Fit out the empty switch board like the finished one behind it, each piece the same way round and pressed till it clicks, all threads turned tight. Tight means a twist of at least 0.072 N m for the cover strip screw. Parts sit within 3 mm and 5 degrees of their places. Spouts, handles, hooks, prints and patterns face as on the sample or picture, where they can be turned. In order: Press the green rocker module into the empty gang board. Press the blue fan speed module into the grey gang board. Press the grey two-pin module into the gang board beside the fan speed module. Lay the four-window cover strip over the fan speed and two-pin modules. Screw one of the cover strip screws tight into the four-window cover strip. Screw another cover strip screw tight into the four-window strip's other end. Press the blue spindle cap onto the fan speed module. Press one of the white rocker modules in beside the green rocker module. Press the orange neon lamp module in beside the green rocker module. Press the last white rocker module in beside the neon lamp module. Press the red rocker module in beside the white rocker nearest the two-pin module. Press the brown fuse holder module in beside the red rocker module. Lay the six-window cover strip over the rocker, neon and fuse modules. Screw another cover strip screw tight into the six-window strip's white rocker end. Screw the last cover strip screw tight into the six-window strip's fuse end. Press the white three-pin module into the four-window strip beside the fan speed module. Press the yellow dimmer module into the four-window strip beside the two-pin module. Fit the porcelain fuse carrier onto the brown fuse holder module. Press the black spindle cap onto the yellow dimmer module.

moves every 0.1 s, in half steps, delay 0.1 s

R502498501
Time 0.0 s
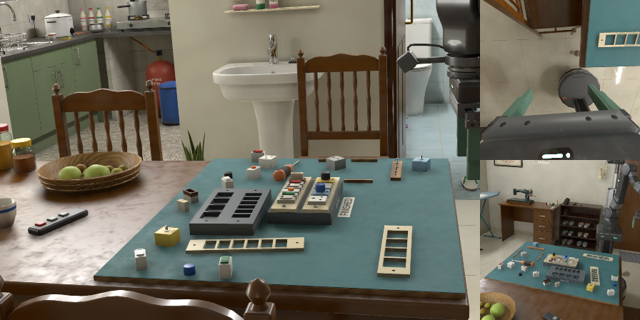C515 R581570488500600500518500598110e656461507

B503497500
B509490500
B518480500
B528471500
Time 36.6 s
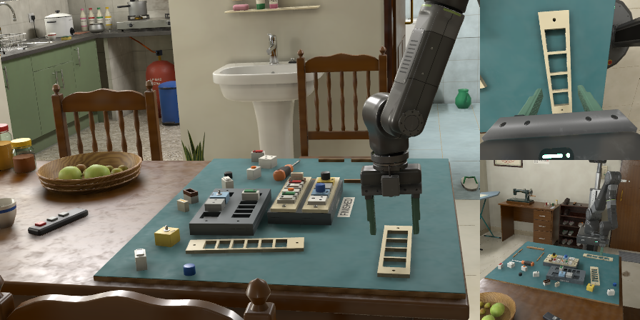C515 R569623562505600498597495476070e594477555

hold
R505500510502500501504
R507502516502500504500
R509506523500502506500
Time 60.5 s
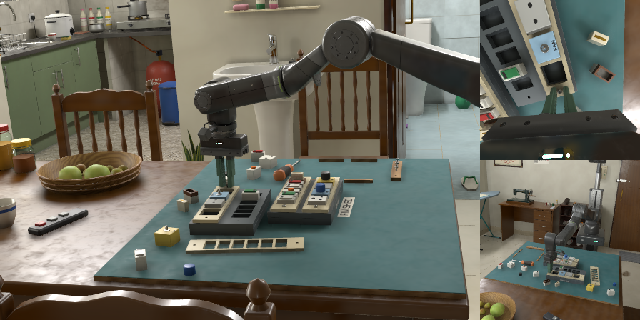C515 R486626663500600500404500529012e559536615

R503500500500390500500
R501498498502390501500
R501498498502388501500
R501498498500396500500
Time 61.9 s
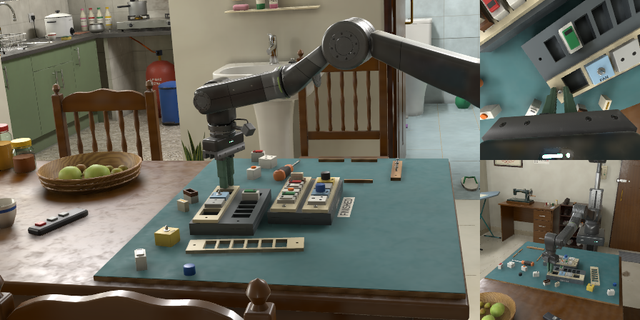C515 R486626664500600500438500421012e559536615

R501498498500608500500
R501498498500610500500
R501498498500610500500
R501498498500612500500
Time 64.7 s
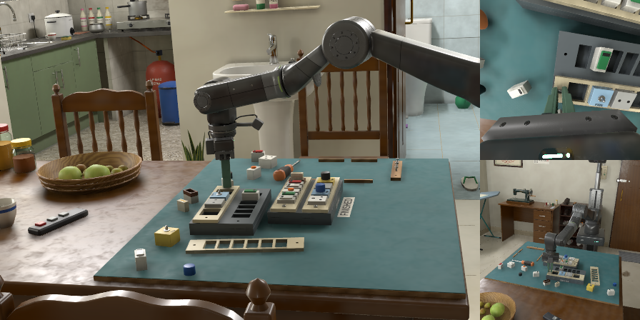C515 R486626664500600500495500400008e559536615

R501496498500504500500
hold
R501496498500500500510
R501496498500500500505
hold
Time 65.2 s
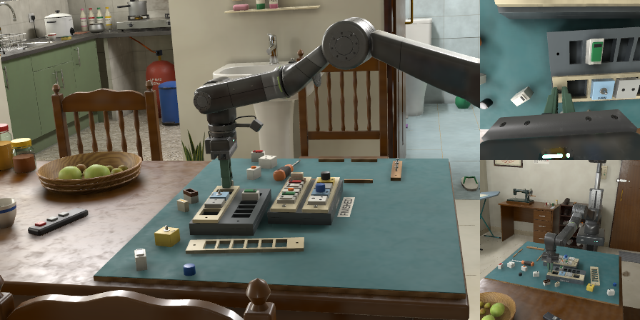C515 R486626664500600500484500401008e559536615

hold
hold
R503500497
R503500497500492500500
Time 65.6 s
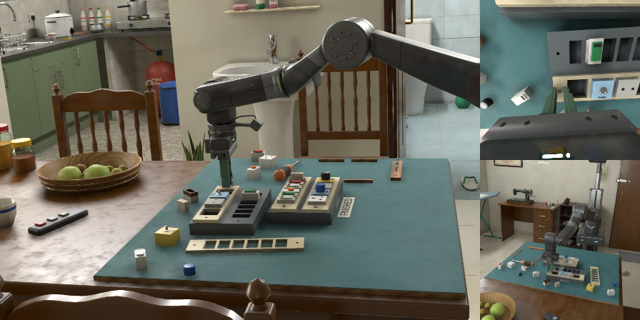C515 R486626664500600500484500401013e559536615

R503498497500454500500
R501498498500412500500
R501498498500392500500
R501498498499390502500
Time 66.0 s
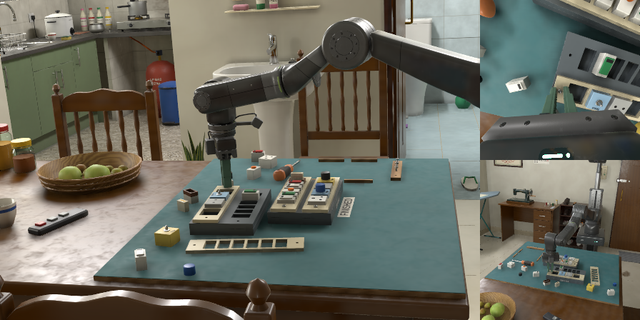C515 R486626664501600500527500404013e559536615

R501498498499390502500
R503498500502388501500
R503498497502388501500
R503496497500388500500
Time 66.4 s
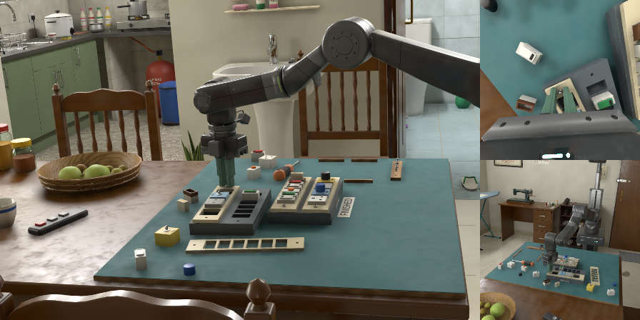C515 R486626664500600500589500455013e559536615

R501498498500388500500
R501498498500390500500
R501498498500390500500
R501498498500388500500
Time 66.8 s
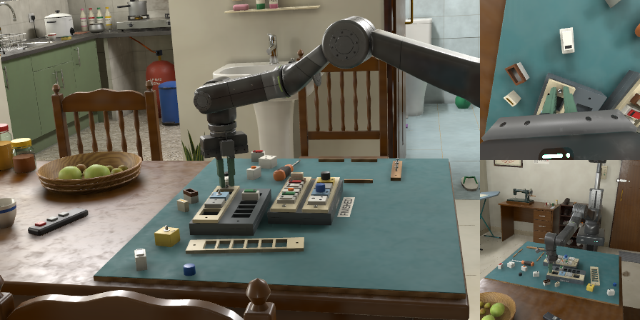C515 R486626663500600500594500535013e559536615

R501498498500388500500
R501498498500390500500
R501498498500390500500
R504498498500388500500
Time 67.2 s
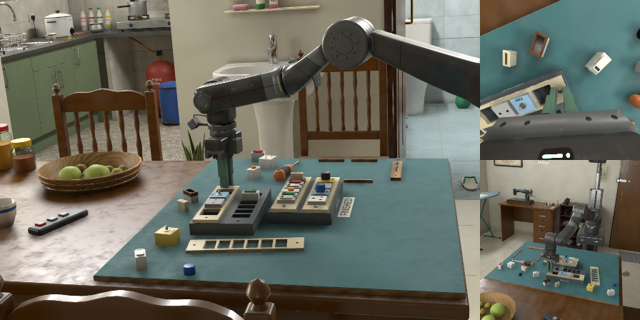C515 R486626663500600500538500593013e559536615

R504498498500388500500
R501498498500388500500
R501498498500388500500
R501498498500390500500
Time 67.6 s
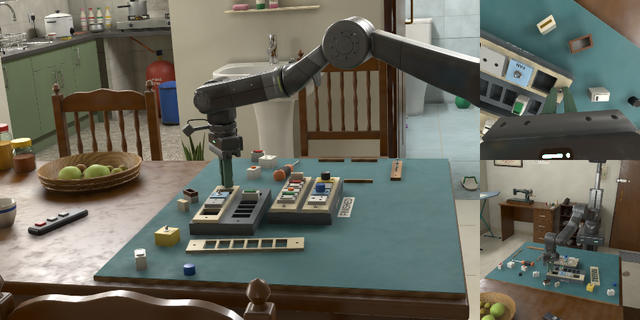C515 R486626664500600500457500590013e559536615

R501498498500390503500
R501498498499388502500
R501496498500388500500
R501498498502388501500
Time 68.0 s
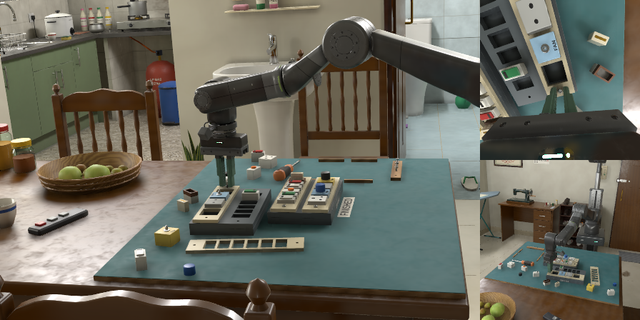C515 R486626664500600499404500529013e559536615

R503498497502390501500
R503498497500390500500
R501498498500388500500
R501498498500396500500
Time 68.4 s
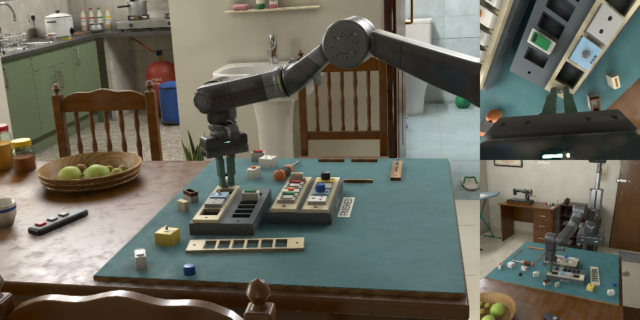C515 R486626663500600500414500449013e559536615

R501498498500434500500
R501498498
hold
hold
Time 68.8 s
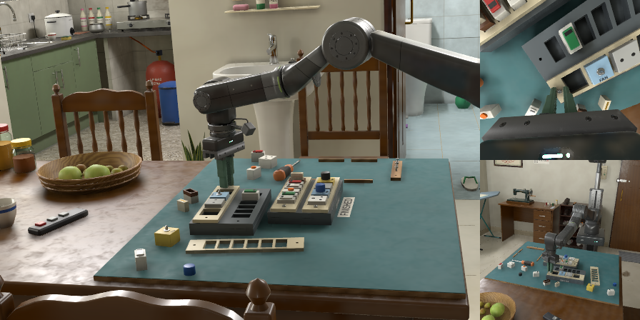C515 R486626663500600500440500420013e559536615

R501498498500500500487
hold
hold
hold
R503498497
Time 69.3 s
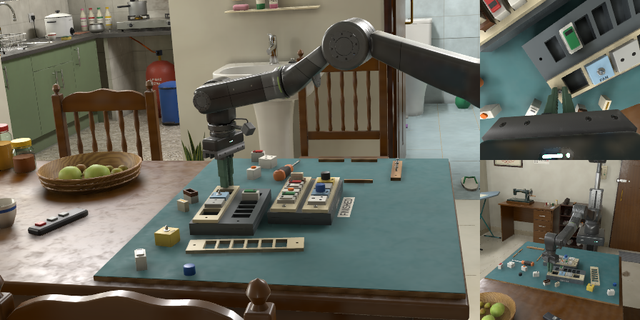C515 R486626664501600500440500420007e559537615

hold
R503498497500526500500
R503498497500570500500
R503498497500600500500
R503498497500610500500
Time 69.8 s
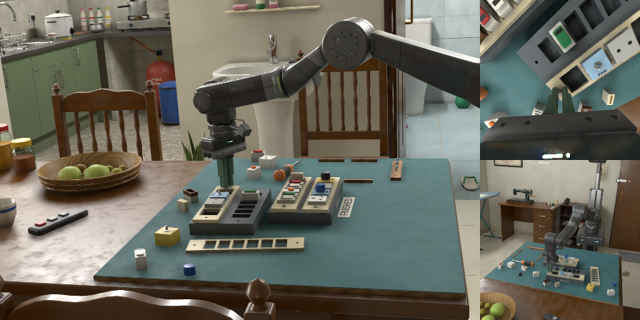C515 R486626664500600500423500436007e559536615

R503498497500610500500
R503498497500610500500
R503498497500612500500
R503498497500612500500
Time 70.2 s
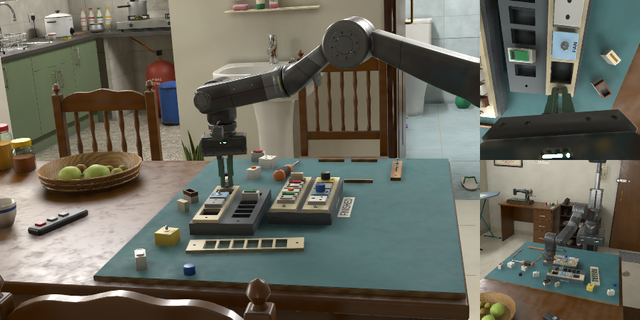C515 R486626664500600500401500512007e559536615

R501498498500612500500
R501498498500612500500
R501498498500610500500
R501498498500610500500
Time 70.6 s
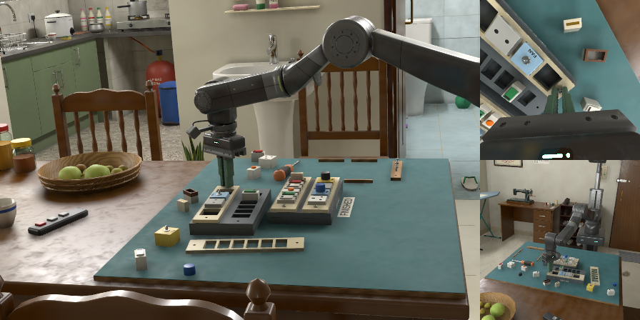C515 R486626664500600500443500582007e559536615

R501498498500612500500
R501498498500612500500
R501498498500612500500
R501498498500612500500
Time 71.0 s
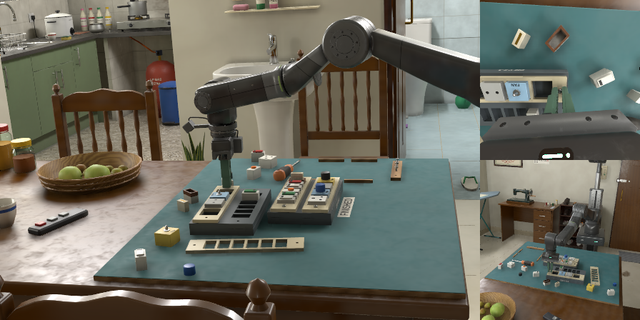C515 R486626664500600500521500598007e559536615

R501498498500610500500
R501498498500610500500
R501498498500612500500
R501498498500612500500
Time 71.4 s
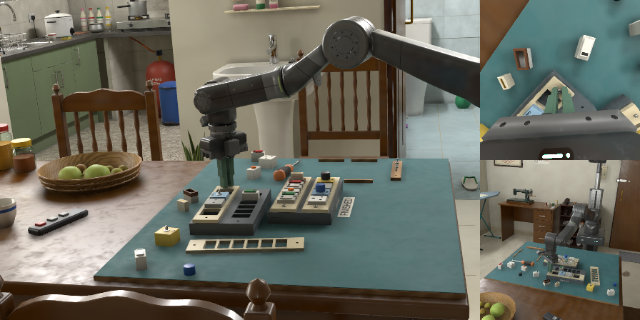C515 R486626663500600500586500551007e559536615

R501498498500612500500
R501498498500612500500
R501498498500610500500
R501498498500610500500
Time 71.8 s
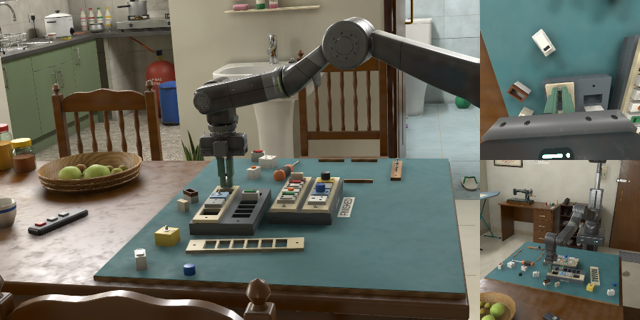C515 R486626663500600500595500470007e559536615

R501498498500612500500
R501498498500612500500
R503498497500612500500
R503498497500610500500
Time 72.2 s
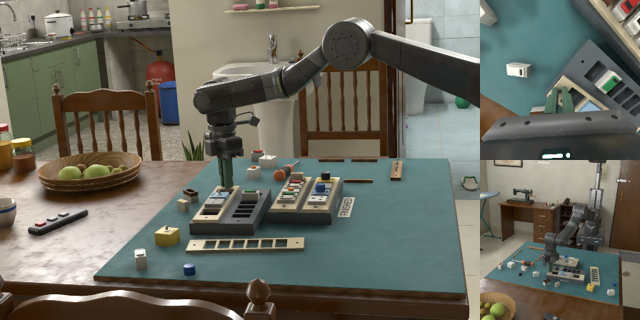C515 R486626664500600500543500410007e559537615

R503498497500586500500
R503498497500542500500
R503498497500512500500
hold
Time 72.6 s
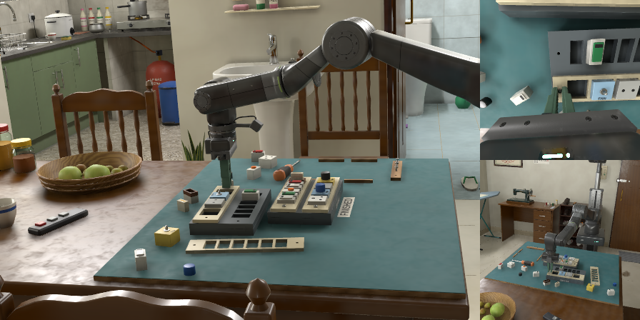C515 R486626664500600500485500401007e559536615

hold
R503498497500498500510
R503498497500498500505
hold
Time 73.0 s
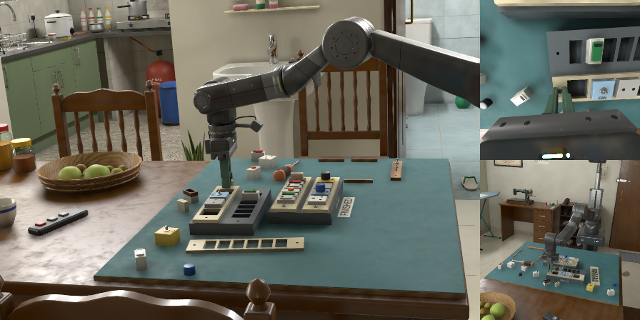C515 R486626664500600500484500401008e559536615

R501496498
hold
hold
R503498500500476500500
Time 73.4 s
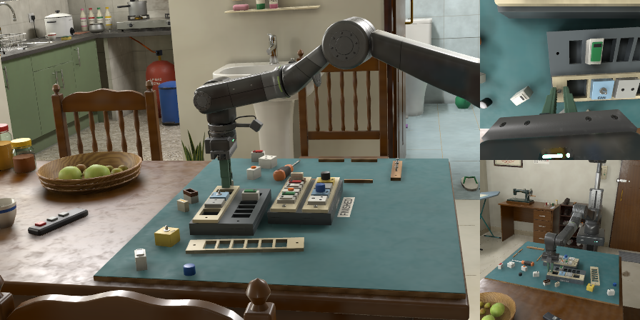C515 R486626663500600500484500401012e559536615

R501498498500432500500
R501498498500400500500
R503498497500390500500
R503498497500390500500
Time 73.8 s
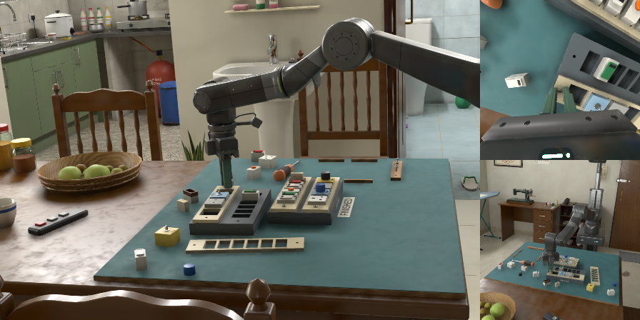C515 R486626664501600500537500407012e559537615

R501498498499388502500
R501498498499388502500
R503498500500388500500
R501498498502388501500
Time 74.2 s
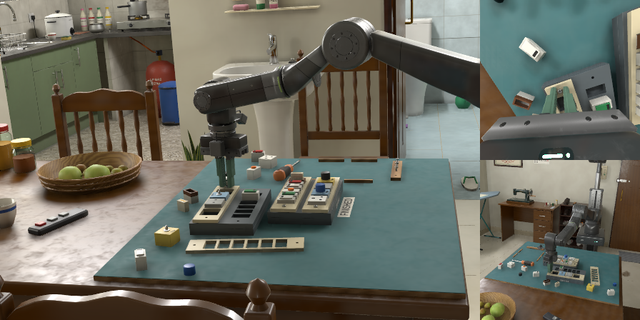C515 R486626664500600500593500464012e559536615

R501498498500390500500
R503498497500390500500
R503498497500388500500
R501496498500388500500
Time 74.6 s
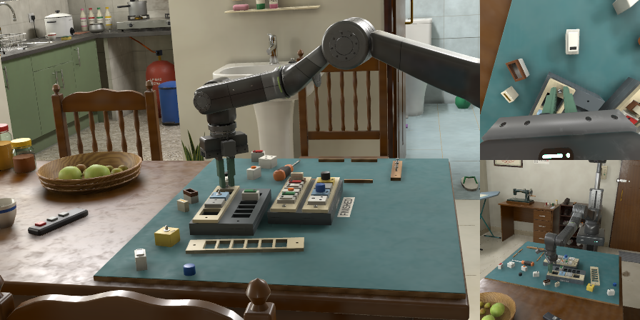C515 R486626663500600500590500545012e559536615

R501498498500390500500
R501500498500390500500
R501498498500388500500
R503498500500388500500
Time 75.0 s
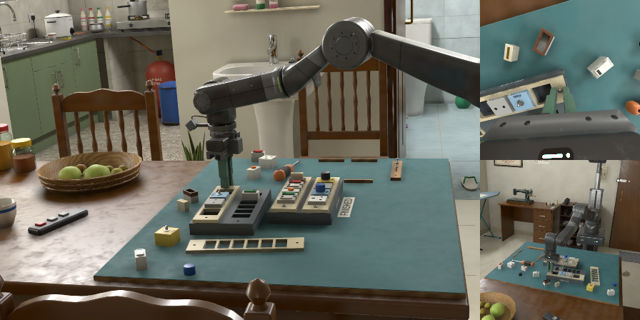C515 R486626663500600500528500596012e559536615

R503498500499388502500
R501498498499390502500
R501498498502390501500
R503498497502388501500
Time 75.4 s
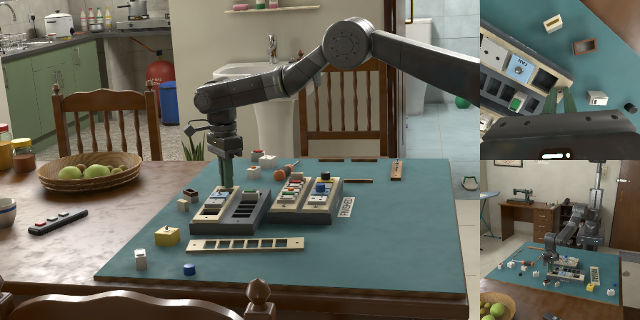C515 R486626664500600500448500586012e559536615

R503496497500388500500
R501496498500388500500
R501498498500388500500
R501500498500390500500
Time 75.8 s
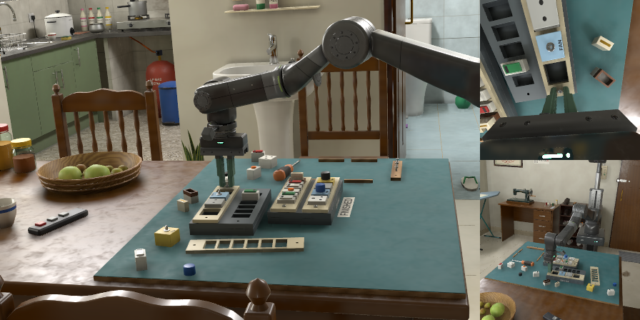C515 R486626663500600500402500519012e559536615

R501498498502390501500
R501498498502388501500
R503496497500388500500
R501498498500414500500
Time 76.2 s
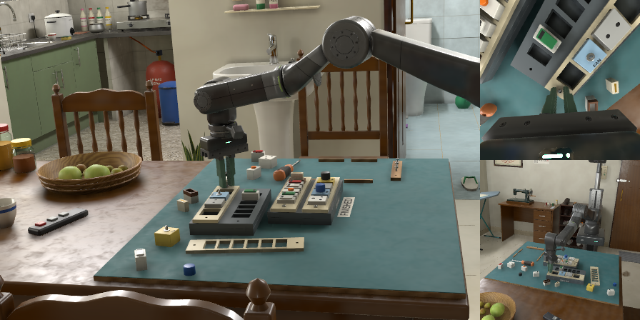C515 R486626663500600500420500441012e559536615

R501498498499458502500
hold
hold
hold
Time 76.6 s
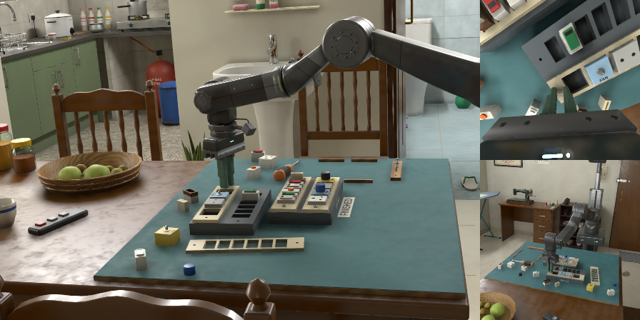C515 R486626663500600499440499420012e559536615

R501498498500500500488
hold
R501500498
hold
hold
